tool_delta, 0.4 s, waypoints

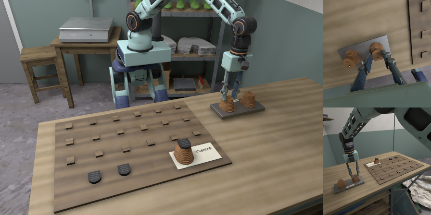R 297 501 848, 0 100 -1, -95 0 -31, 37. Base. Camera 1407, 1 56 83, 100 -2 0

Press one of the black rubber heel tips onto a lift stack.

R500500500500500500516 B500500500
